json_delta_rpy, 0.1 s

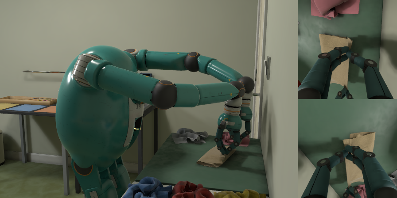R 521 -109 884, -11 3 -99, -96 25 12, 0, tips 0 -7 145, 12 2 146, -12 2 146. L 563 59 884, -9 3 -100, 96 -24 -10, 0, tips 0 5 146, 12 -4 146, -12 -5 146. Base. Camera 572 -1354 1299, -27 95 -17, 96 27 -1

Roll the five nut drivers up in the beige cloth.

{"right": {"position": {"x": 2.6, "y": -0.7, "z": -4.8}}, "left": {"position": {"x": 2.3, "y": -0.7, "z": -4.8}}}
